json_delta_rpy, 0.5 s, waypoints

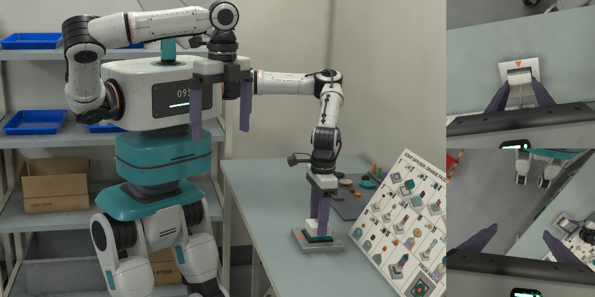R 430 -93 1165, 0 0 -100, 0 100 0, 128. L 459 240 835, 0 0 -100, -87 50 0, 57. Base. Camera 1350 -829 1514, -74 60 -31, 62 78 1

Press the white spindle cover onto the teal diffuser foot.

{"right": {"position": {"x": -0.2, "y": -0.7, "z": 0.5}}, "left": {"position": {"x": 0.0, "y": 0.0, "z": 2.0}, "rotation": {"roll": -0.4, "pitch": 0.2, "yaw": 0.0}, "grip": 0.36}, "base": {"forward": -0.1, "left": 0.1, "turn_left": 0.0}}
